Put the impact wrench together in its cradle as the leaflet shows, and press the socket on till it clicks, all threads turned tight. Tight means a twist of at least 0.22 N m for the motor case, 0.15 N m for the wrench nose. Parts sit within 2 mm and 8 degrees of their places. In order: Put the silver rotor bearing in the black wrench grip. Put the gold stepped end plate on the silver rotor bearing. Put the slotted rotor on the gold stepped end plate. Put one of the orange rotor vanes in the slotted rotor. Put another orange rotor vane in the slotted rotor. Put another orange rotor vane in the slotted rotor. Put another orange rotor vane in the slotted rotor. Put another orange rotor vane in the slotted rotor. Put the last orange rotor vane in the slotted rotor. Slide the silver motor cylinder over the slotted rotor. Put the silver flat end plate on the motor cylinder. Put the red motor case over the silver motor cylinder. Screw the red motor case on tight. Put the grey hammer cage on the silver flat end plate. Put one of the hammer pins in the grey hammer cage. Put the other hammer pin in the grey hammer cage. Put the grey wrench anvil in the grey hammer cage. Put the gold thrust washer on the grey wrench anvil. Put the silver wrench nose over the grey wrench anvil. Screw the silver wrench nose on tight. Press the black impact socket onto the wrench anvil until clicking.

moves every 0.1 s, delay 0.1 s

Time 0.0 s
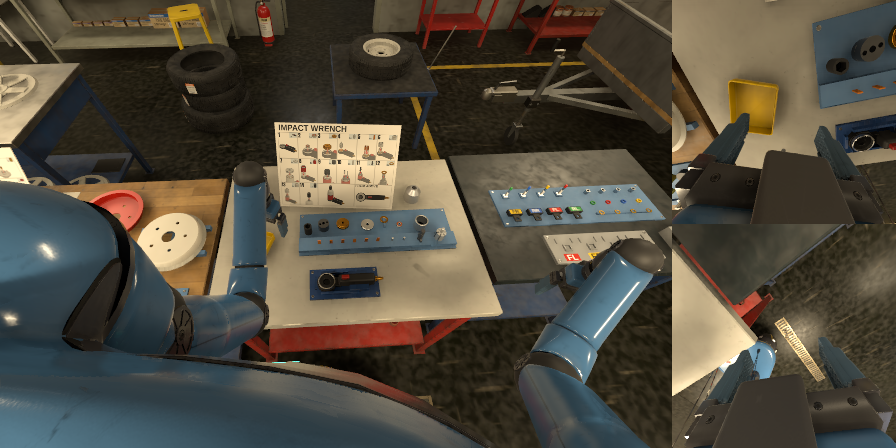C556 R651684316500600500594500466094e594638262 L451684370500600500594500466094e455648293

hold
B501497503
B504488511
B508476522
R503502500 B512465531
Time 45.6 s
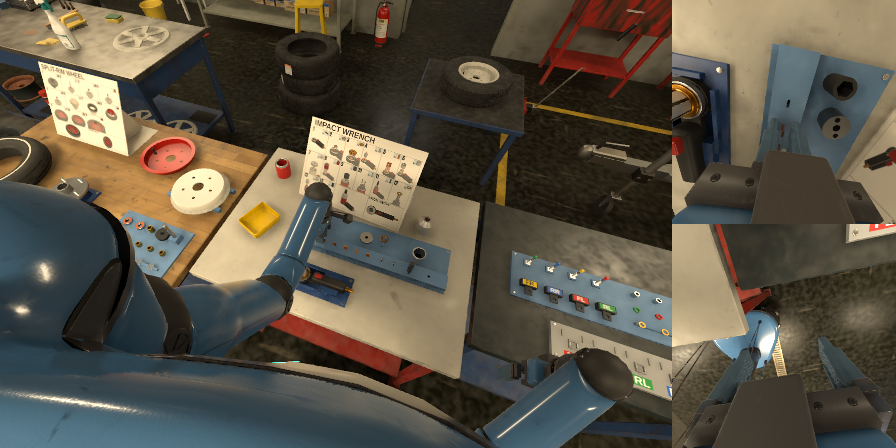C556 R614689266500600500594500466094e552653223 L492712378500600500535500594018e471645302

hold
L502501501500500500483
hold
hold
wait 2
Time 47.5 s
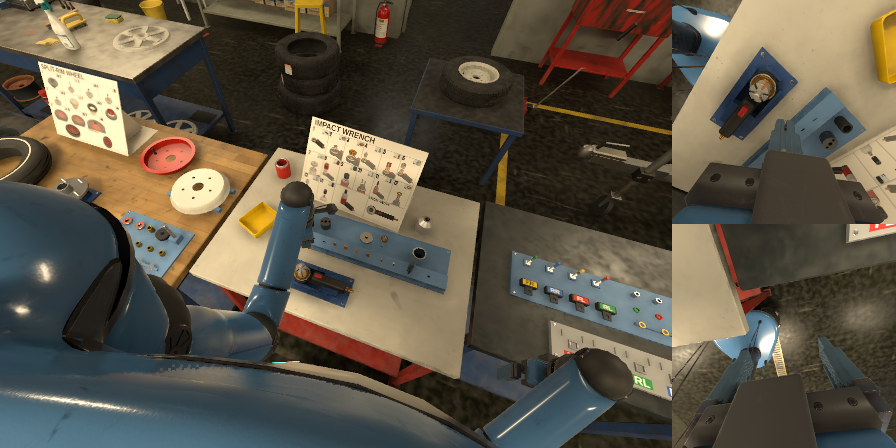C556 R614689266500600500594500466094e552653223 L480688356501600501473499596002e463652281

L486506471499475501500
L492510482499484500500
L496513492499492500500
L500513498
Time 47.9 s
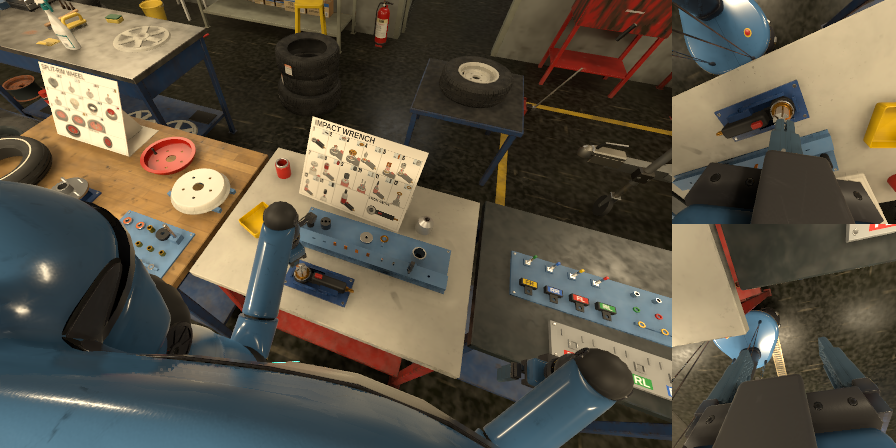C556 R614689266500600500594500466094e553653223 L473689343501600500438500578002e460653268

L502511500
L502508501
L501505500
L501503500
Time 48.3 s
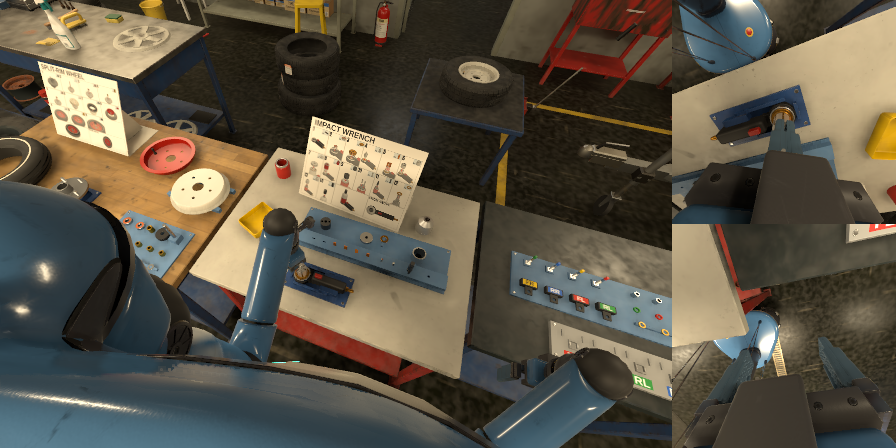C556 R614689266500600500594500466094e552653223 L472694342500600499436501577002e460653266

hold
L501501501
hold
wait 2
L503501501
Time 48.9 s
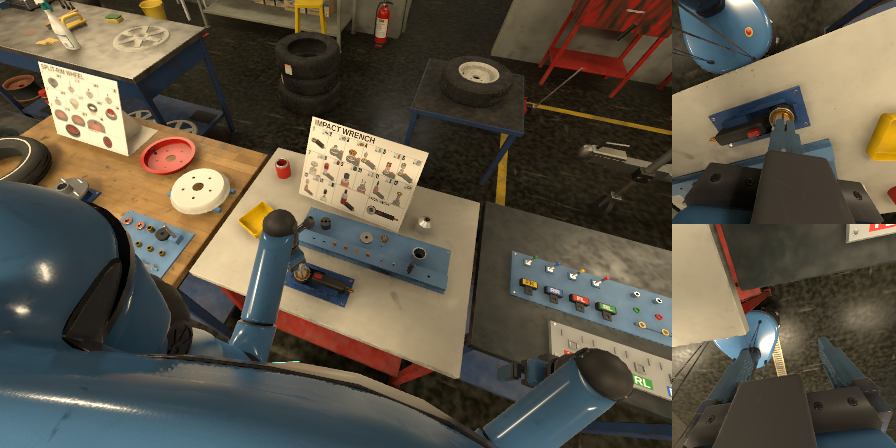C556 R614689266500600500594500466094e552653223 L472694342500600500436501577002e460653266

L504502503500499500500
L505503503
L503504502
L502504501
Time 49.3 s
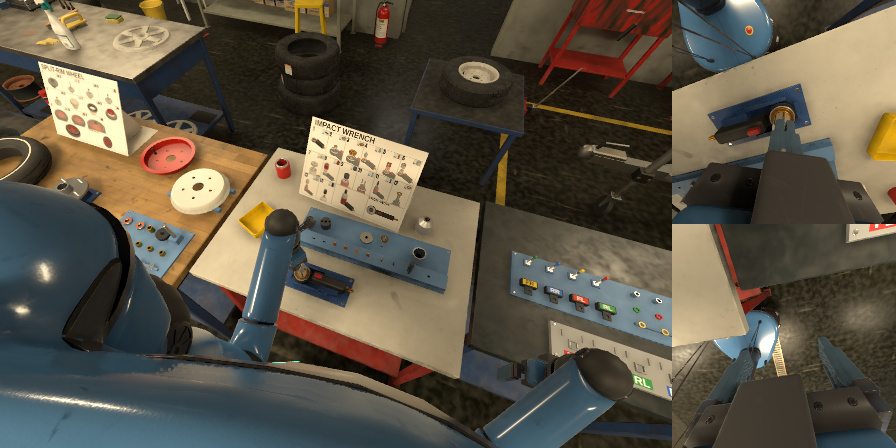C556 R614689266500600500594500466094e552653223 L473695342500600500436501576002e460653266

L501505501
L501504500
hold
L502501501
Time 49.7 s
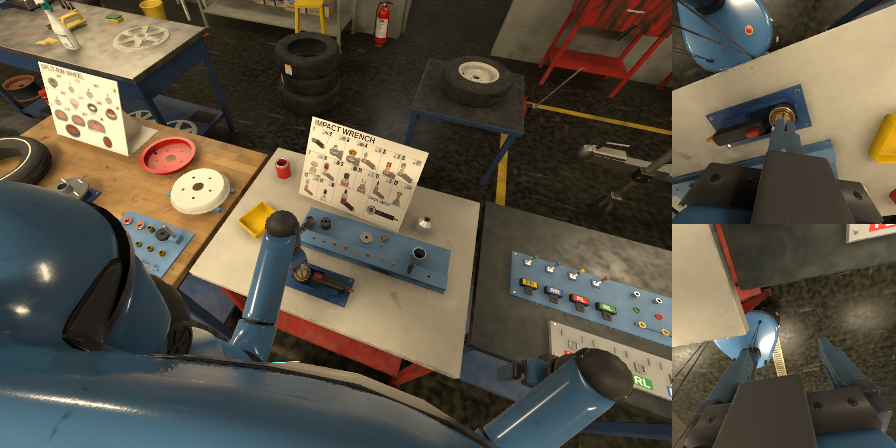C556 R614689266500600500594500466094e552653223 L473697342501600500436501576002e460653266

hold
hold
L501508500
L501514500
L501514500
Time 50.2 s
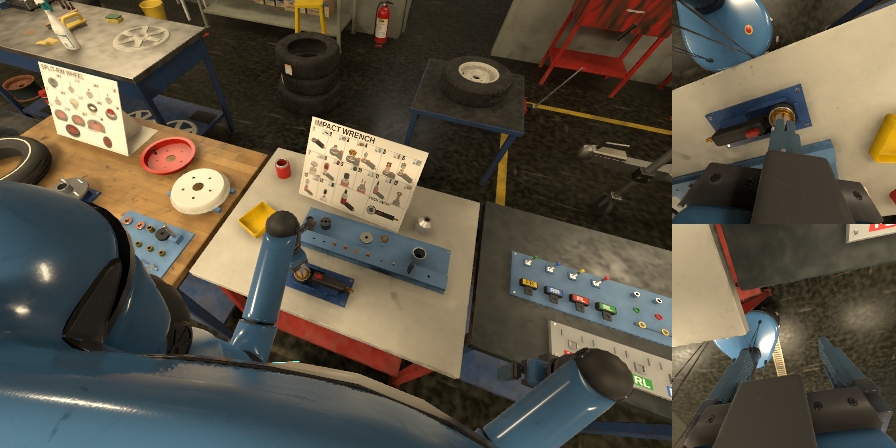C556 R614689266500600500594500466094e552653223 L473698343501600500436501576002e460653266

L502510501501500501510
L502506501500500501507
L501502501500500500500
hold
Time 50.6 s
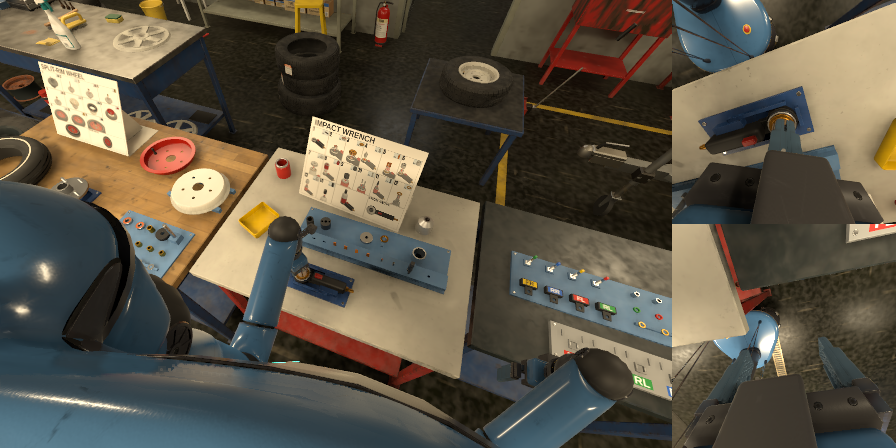C556 R614689266500600500594500466094e552653223 L473702342500600500436500576002e460653265

hold
hold
hold
hold
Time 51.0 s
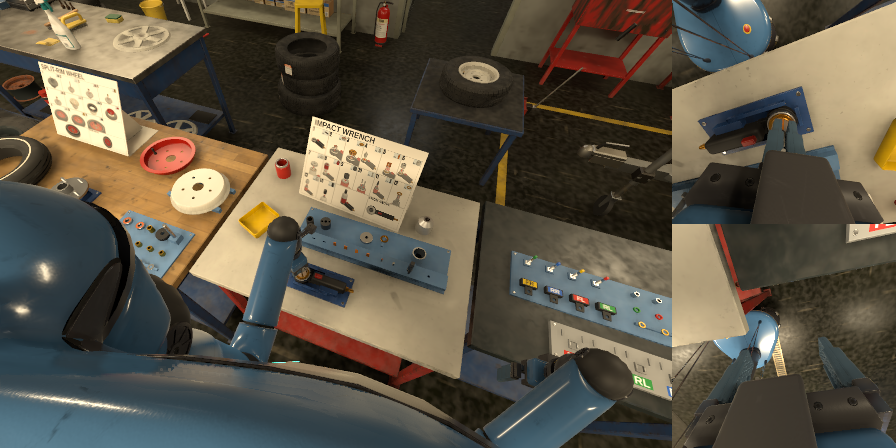C556 R614689266500600500594500466094e552653223 L473702343500600500436500576008e460653265

L502489500
L503478502500501500510
L507479507500506500500
L513486514500512500500
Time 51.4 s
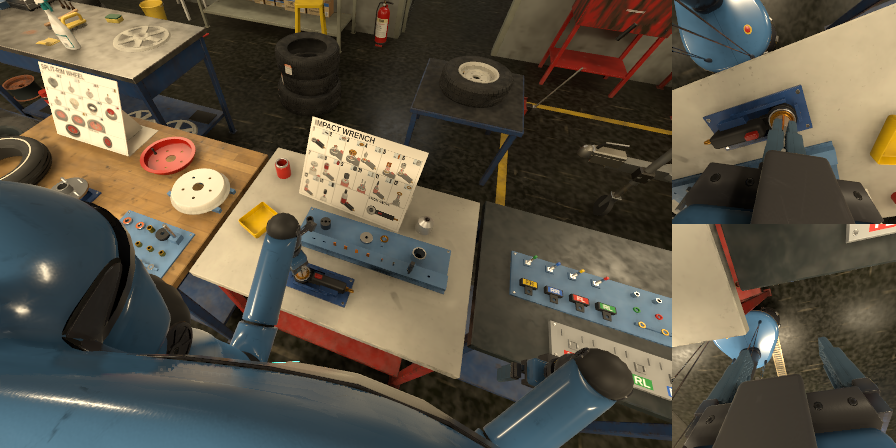C556 R614689266500600500594500466094e552653223 L473697343500600500436500577008e460653266

L521494523500521500500
L529501532499530501500
L537508541499537501500
L541514546500542500500
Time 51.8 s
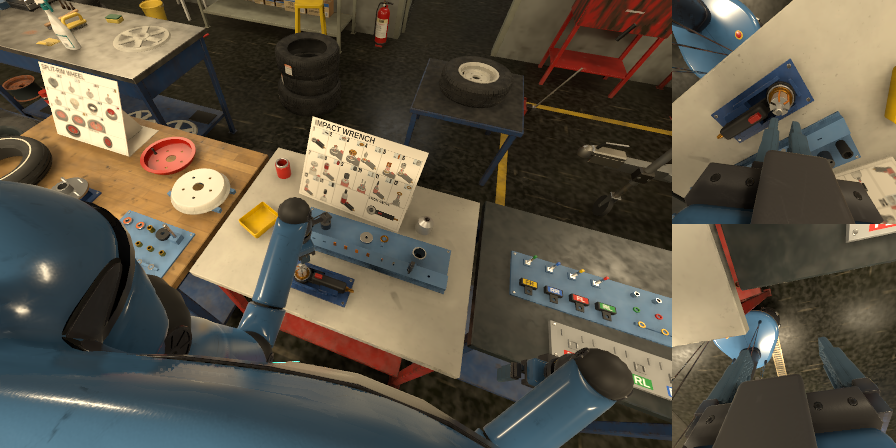C556 R614689266500600500594500466094e553653223 L481694352500600500463500593018e463652278

L538519542500540499500
L533521535500533499500
L524520525501524499500
L516517517501516500500
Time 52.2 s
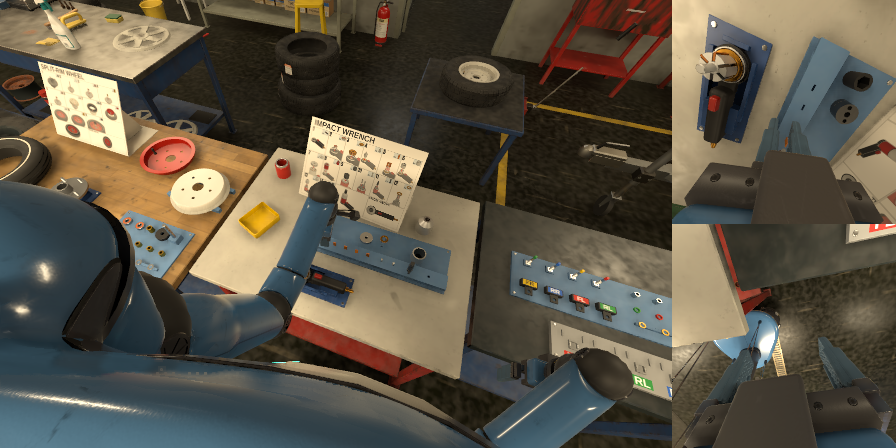C556 R614689265500600500594500466094e552653223 L497701370500600499520501598018e471647296

L508513508501509500500
L503508503
L501505501
L500503501
